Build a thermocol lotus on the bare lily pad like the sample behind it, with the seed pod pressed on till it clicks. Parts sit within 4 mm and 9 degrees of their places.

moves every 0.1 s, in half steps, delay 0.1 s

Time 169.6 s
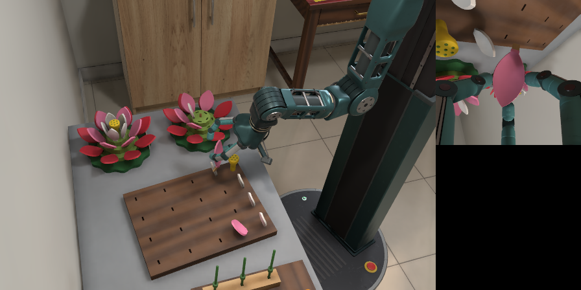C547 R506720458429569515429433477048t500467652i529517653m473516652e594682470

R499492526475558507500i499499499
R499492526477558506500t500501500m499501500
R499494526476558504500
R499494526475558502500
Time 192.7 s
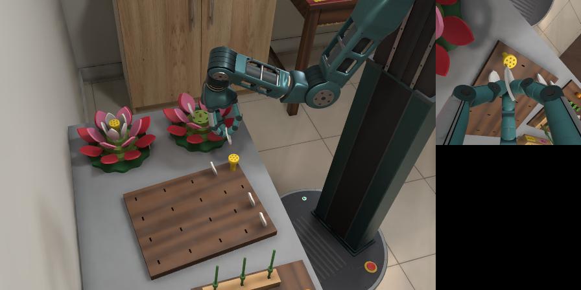C547 R510715474518596478532473409004t500490651i510506652m491505651e568675472

R454484605501560504500
R454490605503560503500
R454498605503558503500
R457504600503556503500
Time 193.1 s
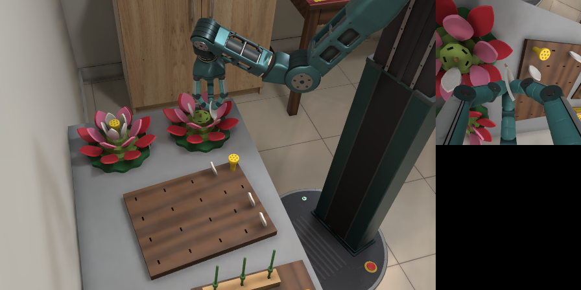C547 R499713497504596473489474404004t500490651i510506652m491505651e557670482

R460510590503552503500t500503499m504499498
R464518578503546503500
R472528565501538504500
R481534547501528504500
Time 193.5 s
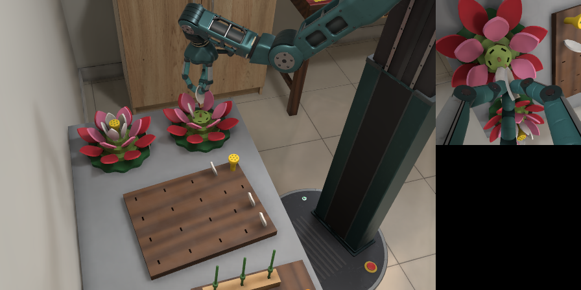C547 R491717515493596474457474414004t500490651i510506652m491505651e549662492

R488536526503516501500
R495534510503506501500m504499499
R499524503i493496497m504499499
R499514498m504499498
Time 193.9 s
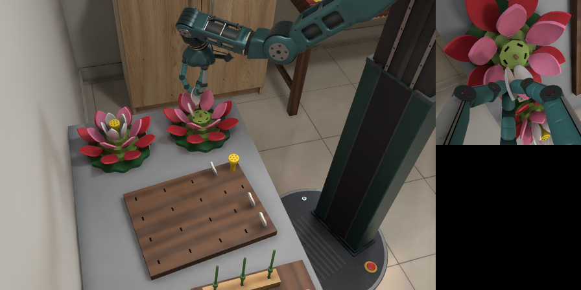C547 R489724519490597476451474417004t500490652i510506652m491505651e547660494

R499506498500500500500m504499498
Rm504499498
Rm504500498
Rm504500498
R502502499i494496496m504500498
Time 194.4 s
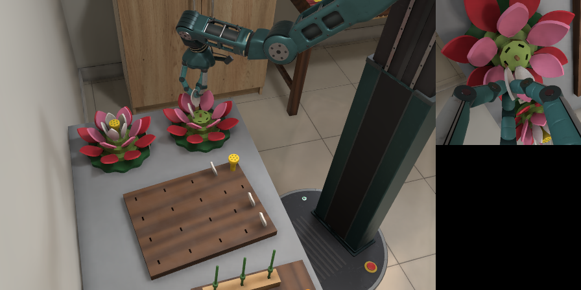C547 R489725519490597476451474417004t500490652i510506652m491505651e547660494

R500506500500502500500i493496496m504500498
R500510500m504500498
R500510500i494496496m504500498
R500510500m504500499
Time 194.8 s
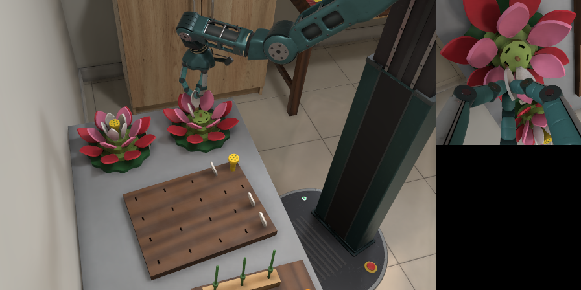C547 R489727519490597476450474417004t500490652i509505652m491505651e547660494

R500508500i494496497m504500499
R501506497i494496497m504500499
R501506497i493496496m504500498
Ri493495496m504500498
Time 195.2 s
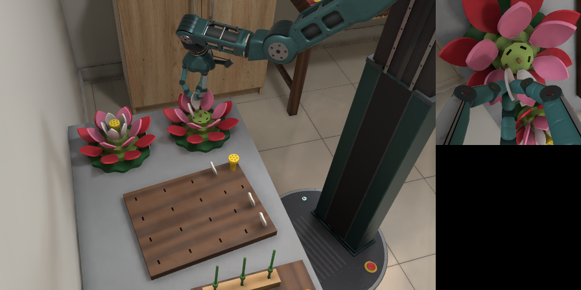C547 R489728519490597476450474417004t500490652i510506652m491505651e547660494

R500502500i493495496m504500498
Ri494496497m504500499
Ri494496497m504500499
Ri493495496m504500498
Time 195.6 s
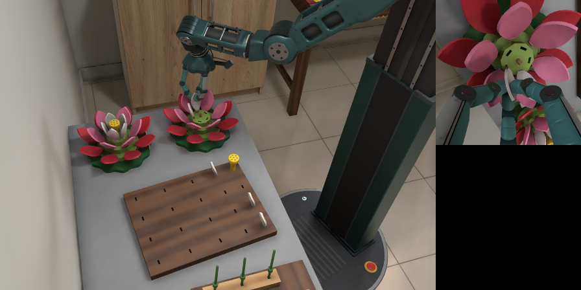C547 R489729519490597476450474417004t500490652i510506652m491505651e547660494

R500502500i493495496m504500498
R500508500502500499500i493495496m504500498
R500510500i494495496m504500498
R500510500m504500499
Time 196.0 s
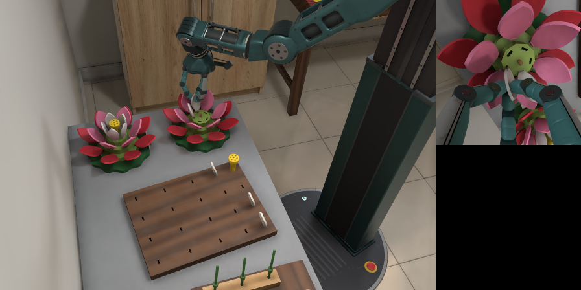C547 R489730519490597477450475417004t500490652i510505652m491505651e547660494

R500506500501500502500m504500499
Ri494496497m504500499
Ri494496497m504500499
Ri494496496m504500498
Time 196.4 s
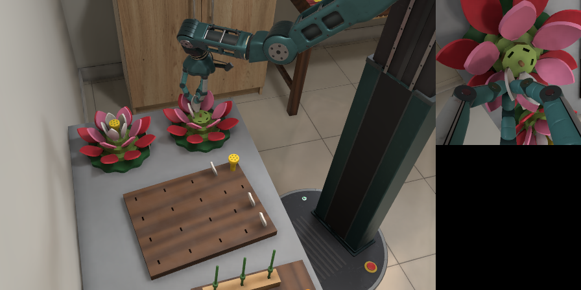C547 R489731519490597477450475417004t500490652i510506652m491505651e547660494

Ri493495496m504500498
R500502500t500502499i496497498m502500499
Rt500501500i500500501m500500501
Rt500499500i501501500m499501500
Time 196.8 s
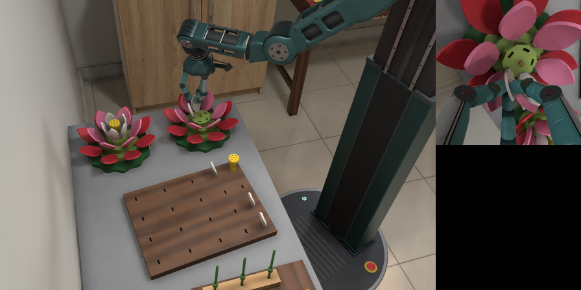C547 R489731519490597477450475417005t500490652i510506652m491505651e547660494

R500498500t500498500i502501500m498501500
R500490500t500497500i502501499m498501500
R497478503t500497500i502501500m497502500
R497470503t500491500i507504500m492505500
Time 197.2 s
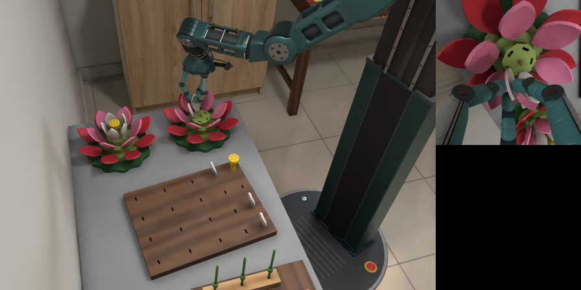C547 R489729519490597477450475417010t500487652i512507652m489506652e547660494

R500462500499502503500t500486501i512507501m487507501
R510468480497512510500t500483501i514508501m486508501
R524480447495524521500
R536488415489536529500m494503500
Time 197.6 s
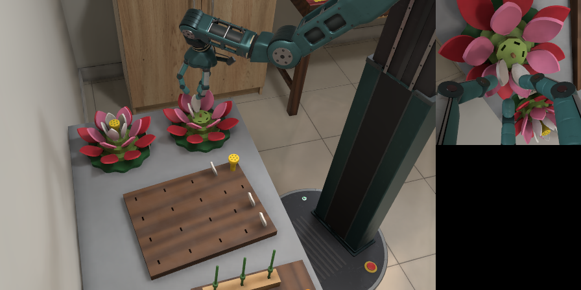C547 R491723514479595477445469423041t500470653i525515653m475514652e554666490

R546492395483544531500
R549498387480548528500
R549502385476550523500
R547504386472552518500
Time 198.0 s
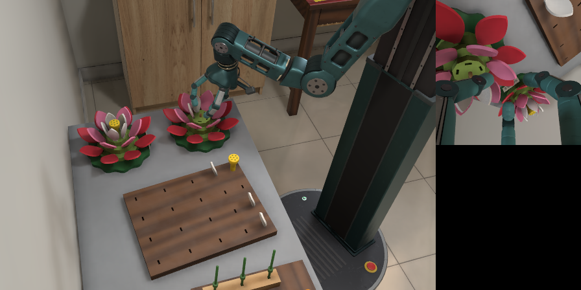C547 R500721490452585477431447450046t500468653i527516653m473516652e578679479

R547506386470552513500
R546506384470550506500
R546508384470548500500
R547510386469548492500
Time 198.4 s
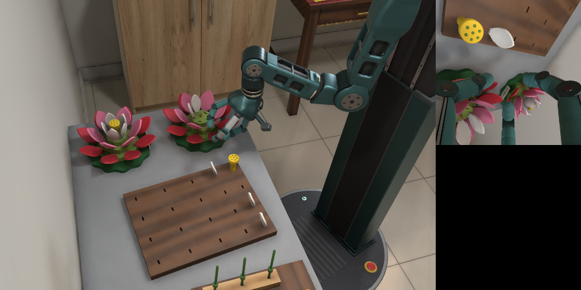C547 R510722466439577482423437491046t500468653i527516653m473516652e595682473

R547510386469546485500
R545510387470544481500
R543512387472544476500
R544514389477540470500
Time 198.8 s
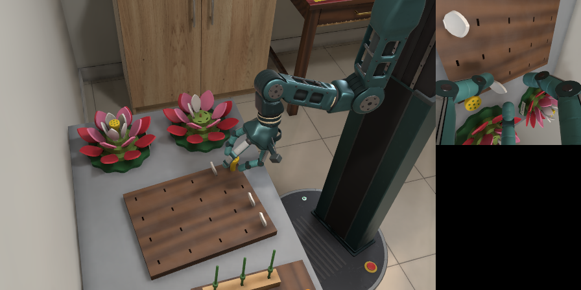C547 R520724441444582487419450531046t500468653i527516653m473516652e599682472

R542516396480534467500
R535516407484530467500
R532518421487524470500
R526518436491518474500
